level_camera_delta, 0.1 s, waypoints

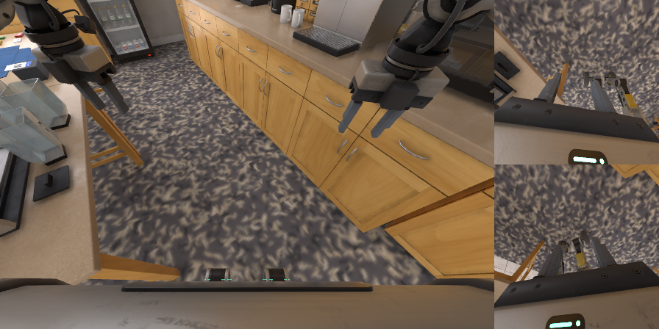R 240 240 267, 0 100 0, 97 0 -23, 56. L -329 240 347, 0 100 0, 98 0 -22, 56. Base. Head 0 54. Camera 1292, 0 81 58, 100 0 0

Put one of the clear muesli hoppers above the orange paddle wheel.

R500500501500500500500 L500500501501500499500 B513500516
